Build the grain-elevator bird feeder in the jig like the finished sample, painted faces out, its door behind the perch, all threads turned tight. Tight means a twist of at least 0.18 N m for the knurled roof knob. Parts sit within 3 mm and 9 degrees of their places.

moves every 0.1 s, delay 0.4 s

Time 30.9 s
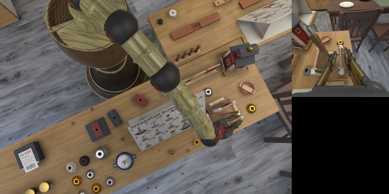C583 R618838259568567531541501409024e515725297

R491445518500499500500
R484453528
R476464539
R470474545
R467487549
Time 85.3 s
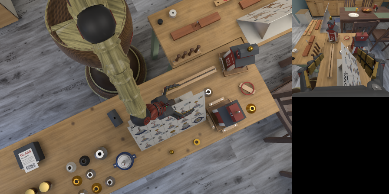C583 R540796284572562533543498410118e464676326

R431514504501496501500
R432517501501497501500
R433519499501497501500
R435524496500496501500
R436528493500496501500
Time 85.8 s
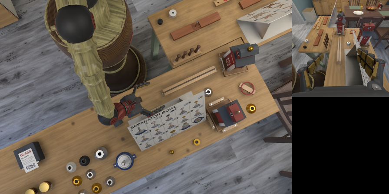C583 R503802288570561537547499412118e447674324

R440534488500497502500
R445538483500497502500
R453544478e473539460
R461549474500497501500
R472552472
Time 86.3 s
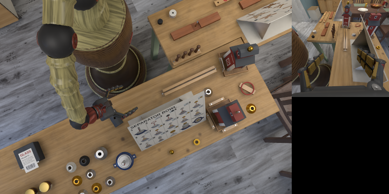C583 R471814285568561540551500414118e432684314

R481553471
R491553473
R497552477
R501542485
R501530492
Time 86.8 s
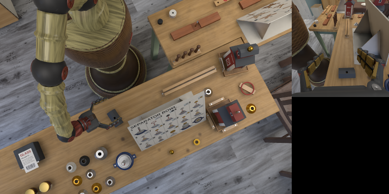C583 R454836273567560544554501416118e422702299

R500515498
R500505501498500501500
hold
hold
hold
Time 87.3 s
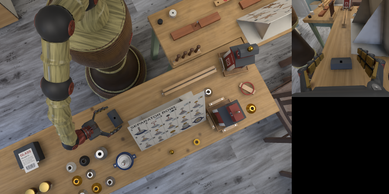C583 R453858265566561544554501416118e420727291

R499499500
hold
R499500500
R500500500
hold
hold
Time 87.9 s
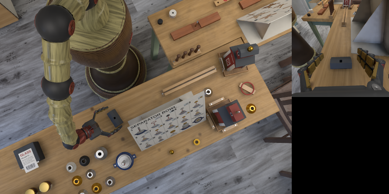C583 R453858265566562543554500416118e421726291

hold
R499508502500501500500
R499518502
R500526502
R500525500500500500492
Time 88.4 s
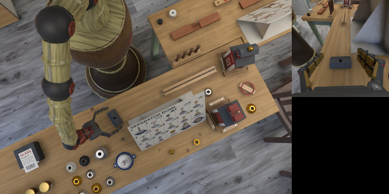C583 R453858264566562543554500416118e421727291

R500520501
R499513502500501500460
R499506502499501500460
R499502502499500500460
R500500501499500500460
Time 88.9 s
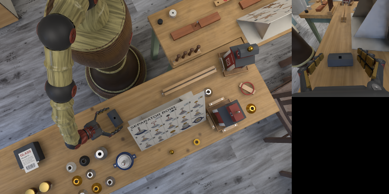C583 R453868264566561543554501416118e420736289

R500499501500500500460
R500499501500500500490
R500499501500500500490
R500499501500500500490
hold
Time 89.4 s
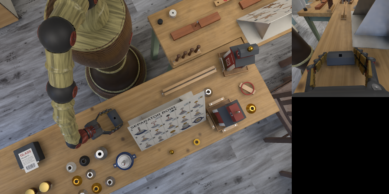C583 R453871265566561543554501416095e420739289

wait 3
R500484502
R500467504
R499449509
R500440518
R503436523
R509437526
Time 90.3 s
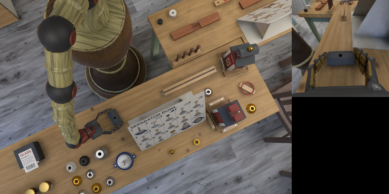C583 R453868265567561542553501415095e420738289

R517440527
R524442527502500499500
R532446525
R539450522501501499500
R546455519
